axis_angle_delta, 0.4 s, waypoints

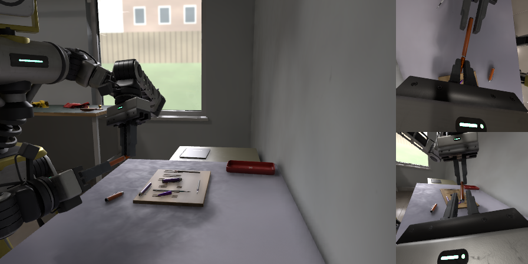R 393 -109 139, 22 97 10, 89 -24 40, 19. L 410 -23 157, 19 -37 -91, -93 24 -29, 8. Base. Camera 780 -617 334, -31 93 -19, 95 31 0

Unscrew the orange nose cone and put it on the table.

right position: 0.0 0.0 0.0; rotation: 0.22 0.97 0.10 50.2
left position: 0.0 0.0 0.0; gripper: 0.0
base: 0.0 0.0 0.0
